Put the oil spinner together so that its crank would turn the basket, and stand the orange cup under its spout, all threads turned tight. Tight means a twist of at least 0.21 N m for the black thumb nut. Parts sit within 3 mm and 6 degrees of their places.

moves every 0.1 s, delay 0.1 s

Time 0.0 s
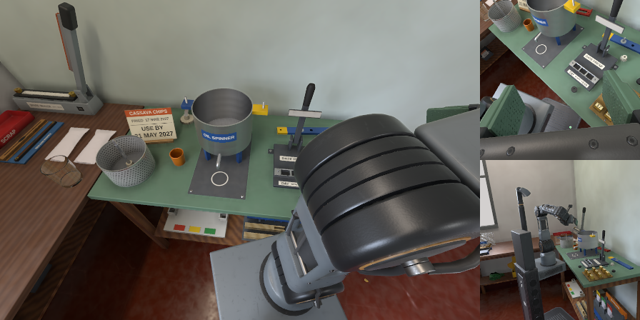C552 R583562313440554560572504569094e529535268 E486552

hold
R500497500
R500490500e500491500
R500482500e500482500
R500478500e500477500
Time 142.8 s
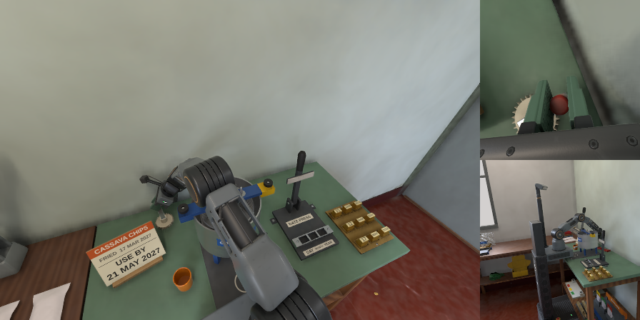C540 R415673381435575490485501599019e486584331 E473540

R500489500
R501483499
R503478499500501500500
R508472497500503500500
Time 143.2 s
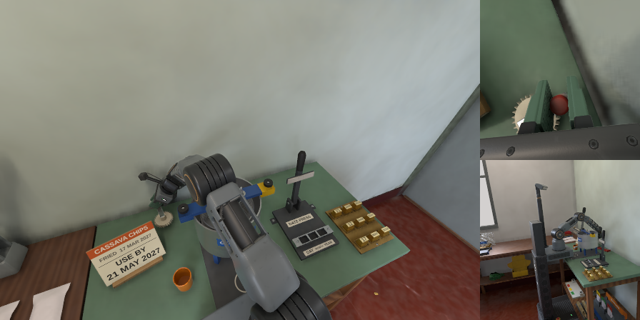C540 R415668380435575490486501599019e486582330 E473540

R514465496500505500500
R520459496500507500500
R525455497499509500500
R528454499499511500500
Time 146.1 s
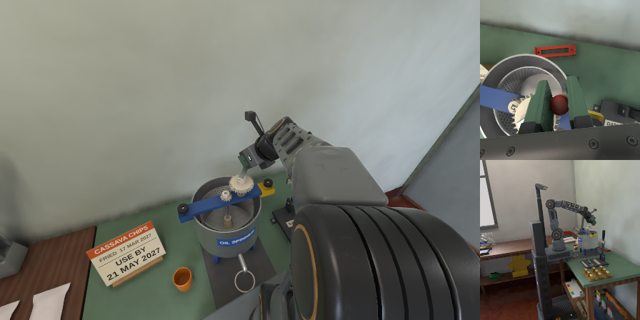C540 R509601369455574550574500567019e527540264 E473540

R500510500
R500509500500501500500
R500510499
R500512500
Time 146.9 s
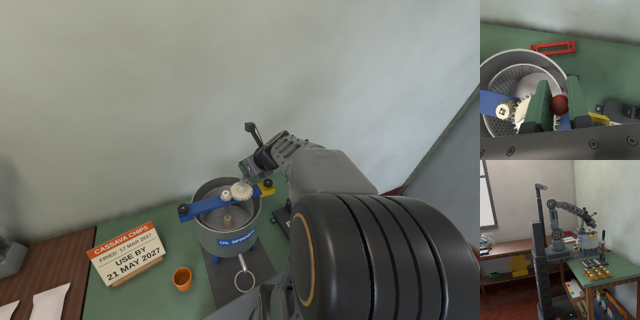C540 R509610369456574551576500566019e527539266 E473540

R500503500
hold
hold
R499502500500500500518
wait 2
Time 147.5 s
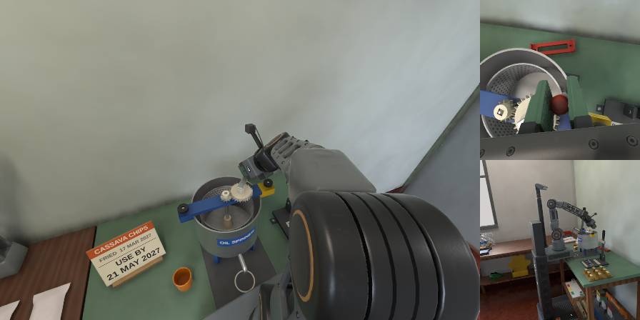C540 R509611369456575550576501565019e527539267 E473540

hold
hold
hold
hold
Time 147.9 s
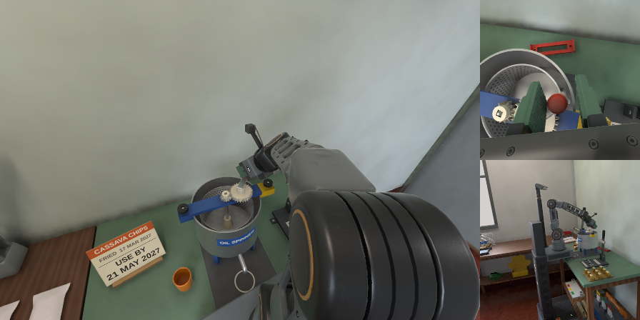C540 R509611369456574551576500565037e527539267 E473540

hold
R500496498
R502491497
R503486496
R504486495
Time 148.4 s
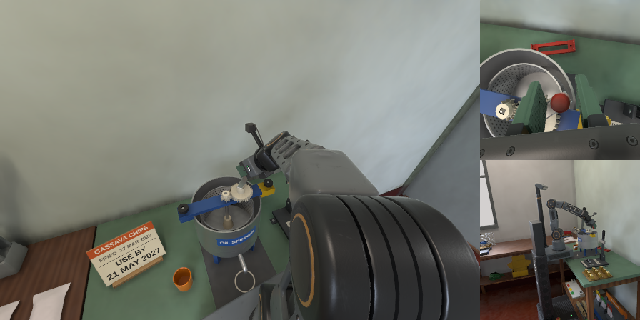C540 R509609369456574550576500565037e527539266 E473540

R505486489501500499500
R506488481
R505495474500500500500
R504501472
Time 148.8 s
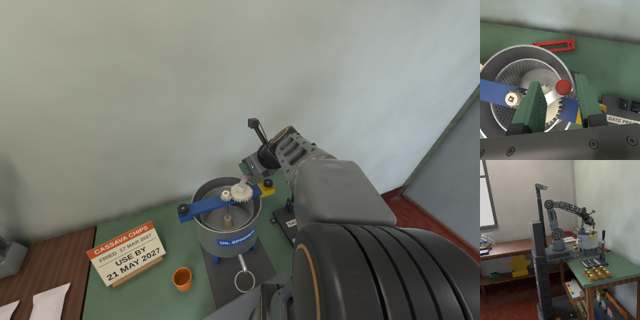C540 R511603364457574551576499565037e526540258 E473540

R502504477
R500504484
R500503493
R500502498
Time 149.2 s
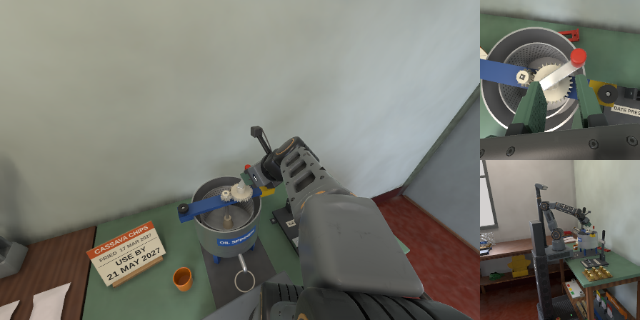C540 R512604354457574551576499565037e525543248 E473540

hold
hold
hold
B494500500
B484500500
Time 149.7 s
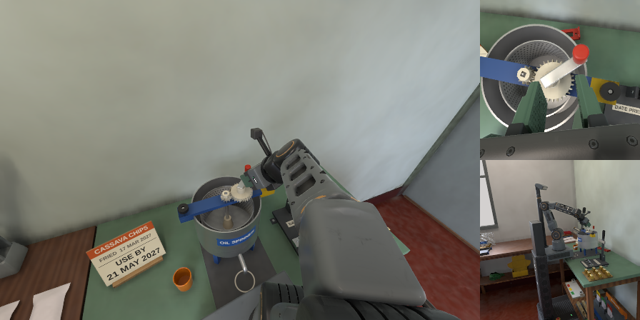C540 R512605354457574551576499565037e525543248 E473540

B472500500
B461500500
B452500501
B444500501
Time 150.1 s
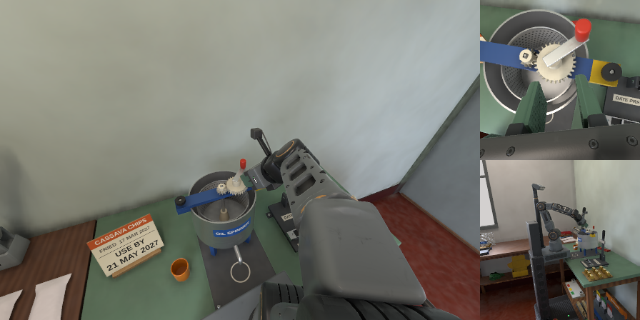C540 R512605353457575551576500565037e525543247 E473540

B438500501
B434500500
B433500500
B433500500
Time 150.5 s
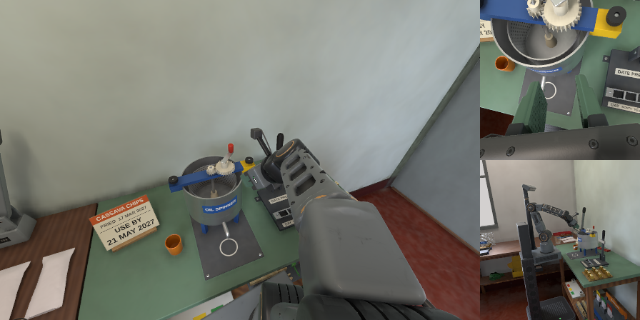C540 R512605354457575551576499565037e525543248 E473540

B436500500
B440500501
B447500501
B455500500
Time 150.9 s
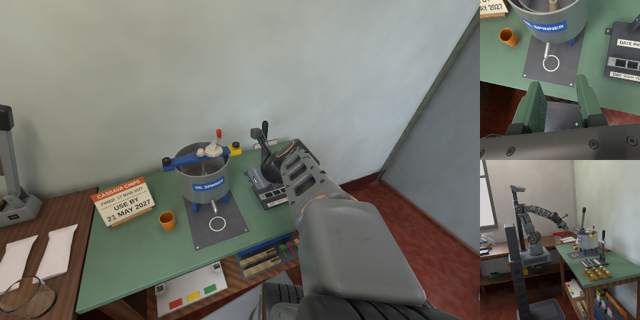C540 R512605354457574551576499565037e524543248 E473540

B465500500
B476500500
B487500500
hold
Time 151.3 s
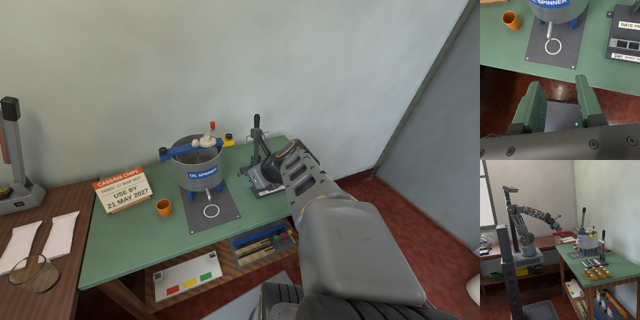C540 R512605354457574551576499565037e524543248 E473540

hold
hold
hold
R499500500500500500540
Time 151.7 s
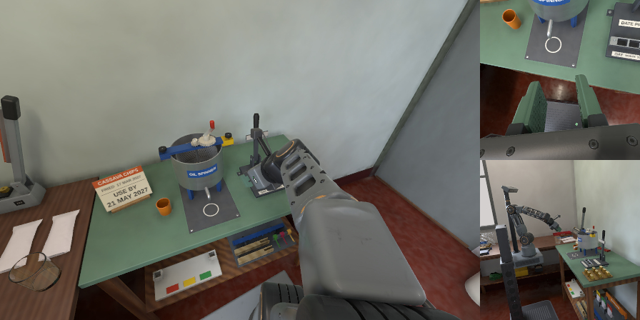C540 R512605354457575551576500565037e525543248 E473540

R495504502500499501540
R489508504499497501540
R479514508499495502540
R470519511499493503536
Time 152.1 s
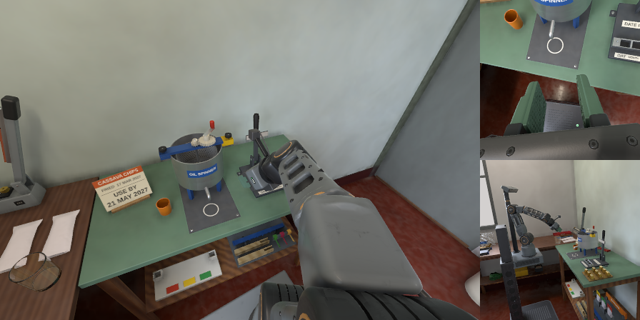C540 R510606354455574549574500567044e525543250 E473540

R463524513499492503500
R460526514499491503500
R458528515498491502500
R458528514498492502500
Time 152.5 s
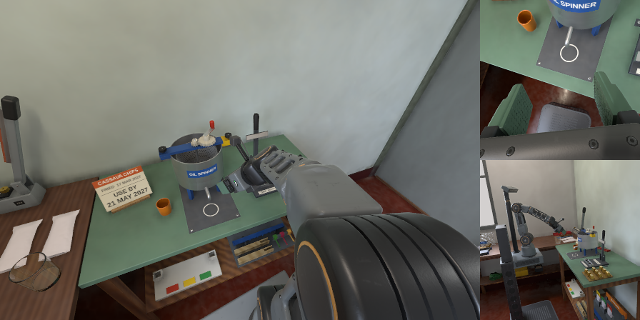C540 R495616360447573543566504575080e528540264 E473540

R458527514499493502500
R458527513500493501500
R458528514500494501500
R458528514500494501500
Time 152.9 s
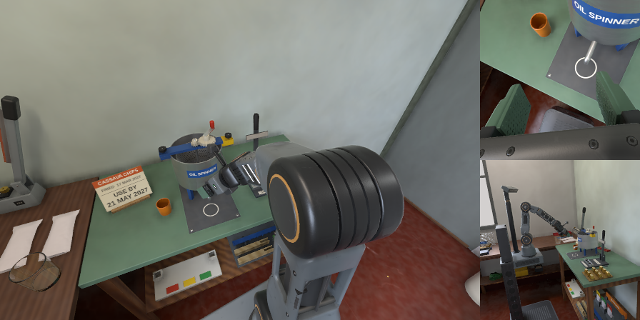C540 R477627366441573535557507582080e524540284 E473540

R458527514500494501500
R458527513501495501500
R458528513502496501500
R458528513502496501500
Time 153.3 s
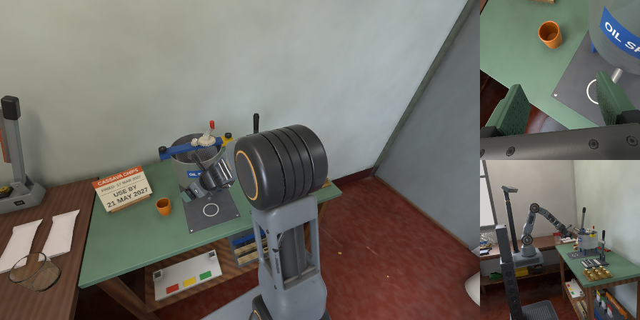C540 R459639372438572530550508586080e515545300 E473540

R458527514502496502500
R458527514503496502500
R458528513504496502500
R459528513504496502500
